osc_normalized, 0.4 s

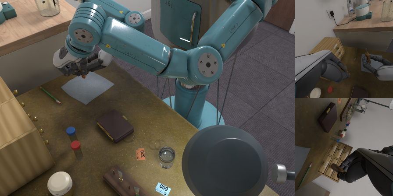R 507 -76 160, 71 -59 -39, 65 76 3, 11, tips 15 32 125, 21 58 126, 4 58 125. L 565 31 230, -35 -12 -93, -75 63 20, 0, tips 15 -39 124, 16 -56 126, 7 -44 66. Camera 782 586 714, -44 -53 -72, -76 65 -1

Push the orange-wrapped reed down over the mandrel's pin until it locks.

[0.000, 0.000, 0.000, 0.000, 0.000, 0.000, 1.00, 0.000, 0.000, 0.000, 0.000, 0.000, 0.000, 0.000, 0.000, 0.000, -0.101, -0.489, 0.169, 0.037, 0.074, -0.158, 0.99, 0.000, 0.000, 0.000, 0.000, 0.000, 0.000, 0.000, 0.000, 0.000]
